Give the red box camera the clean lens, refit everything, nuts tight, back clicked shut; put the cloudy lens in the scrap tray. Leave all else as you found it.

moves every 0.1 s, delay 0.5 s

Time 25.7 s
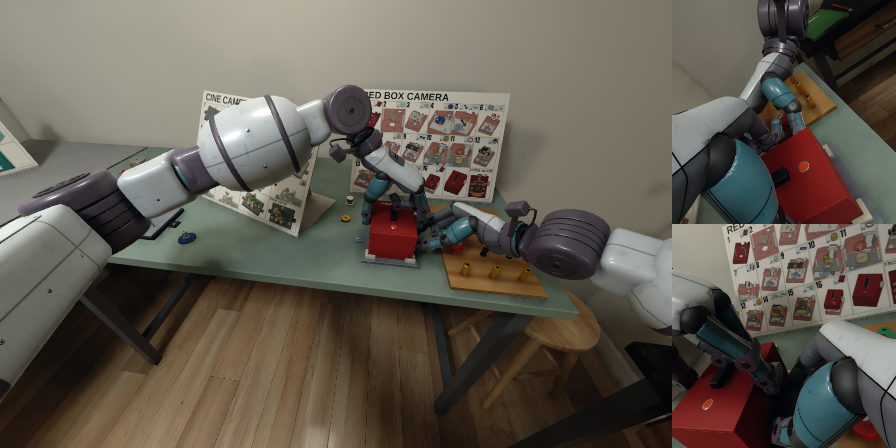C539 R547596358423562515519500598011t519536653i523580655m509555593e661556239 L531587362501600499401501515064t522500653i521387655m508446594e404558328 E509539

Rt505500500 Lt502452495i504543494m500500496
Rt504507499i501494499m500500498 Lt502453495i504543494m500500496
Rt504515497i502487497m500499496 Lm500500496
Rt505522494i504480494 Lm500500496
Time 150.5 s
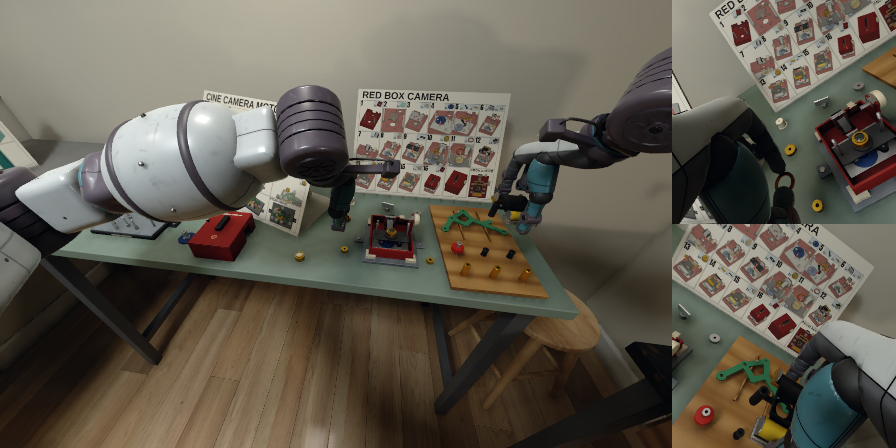C539 R586570351500600501515499599056t522506654i522610655m509555579e661530241 L504581356501600504485504401009t524464633i527425636m509445582e387554322 E509539

L499517501
L498507500
hold
hold
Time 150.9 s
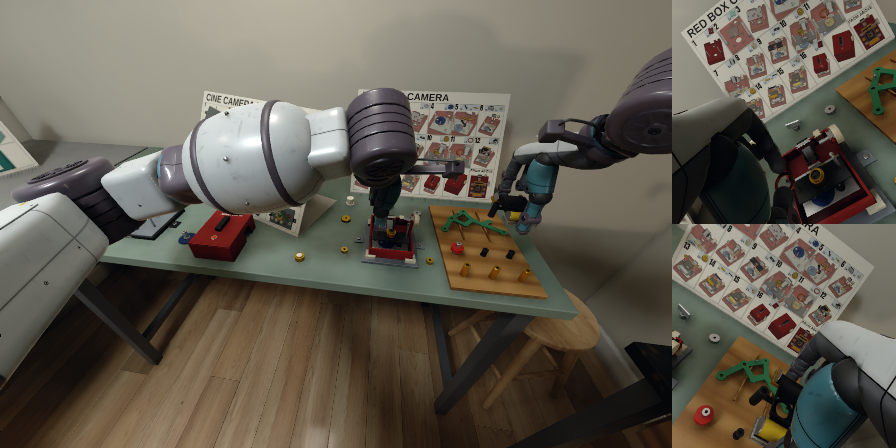C539 R586570352500600501515499599056t522506654i522610655m509555579e661530241 L524583357500600503485503401009t524464633i527425636m509445582e406554330 E509539

hold
L505503503e504498502
L511505506e509498504
L510507505
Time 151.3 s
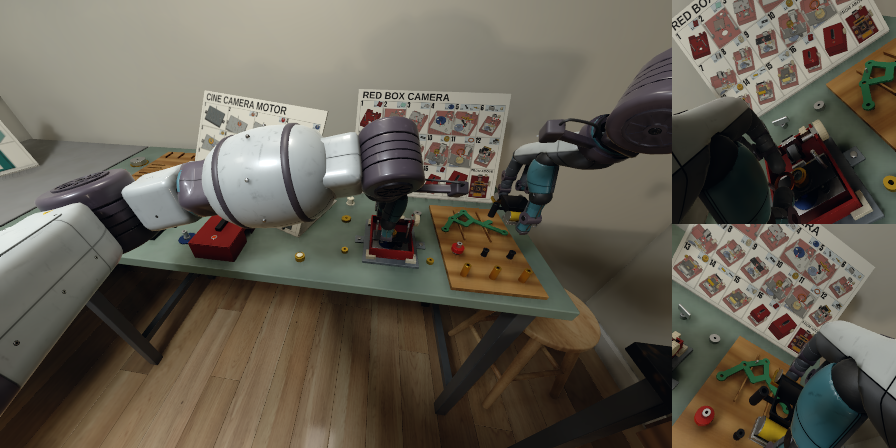C539 R586570351500600501515499599056t522506654i522610655m509555579e662530241 L526590358500600504485504401009t524464633i527425636m509445582e408558330 E509539

L506506503
L502504501
hold
hold
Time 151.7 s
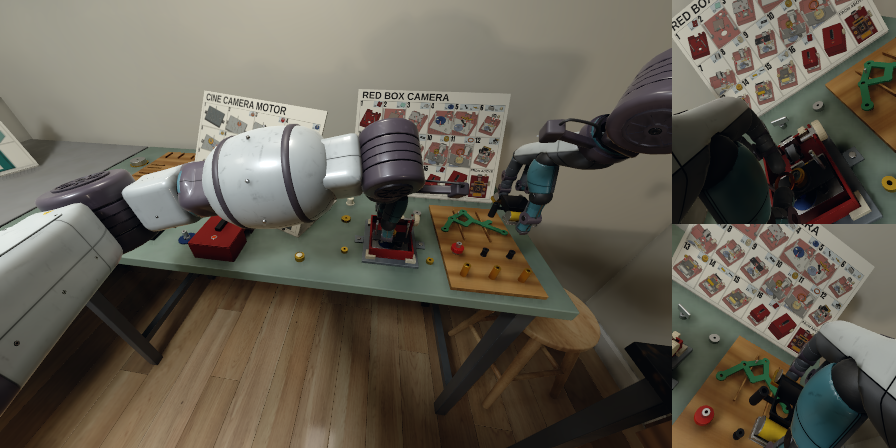C539 R586570351500600501515499599056t522506654i522610655m509555579e662530241 L527590358501600504485504401009t524464633i527425636m509445582e409558330 E509539

hold
L500500501
L499500501
L499501501
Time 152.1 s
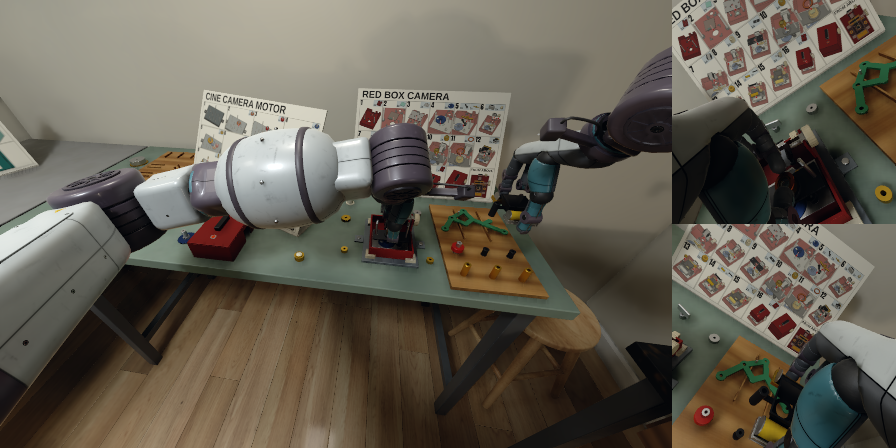C539 R586570351500600501515499599056t522506654i522610655m509555579e661530241 L530592360500600504485504401009t524464633i527425636m509445582e411558331 E509539

L499501501
L499501501
L500501501
L500502500
